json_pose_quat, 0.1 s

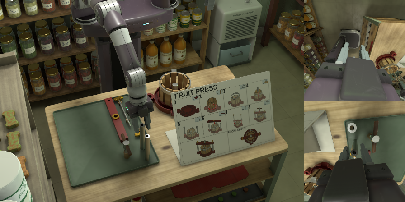R 641 -123 1011, 20 3 -98, 11 -99 -1, 38. L 92 411 1136, 0 -1 -100, 99 -14 0, 36. Base. Camera 1646 -447 2173, -68 25 -69, 34 94 1
{"right": {"position": [0.641, -0.123, 1.011], "rotation": [0.008, -0.993, -0.053, -0.102], "gripper": 0.038}, "left": {"position": [0.092, 0.411, 1.136], "rotation": [0.002, 0.755, 0.655, -0.002], "gripper": 0.036}, "base": [0.000, 0.000, 0.000]}

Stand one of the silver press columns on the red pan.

{"right": {"gripper": 0.000}}
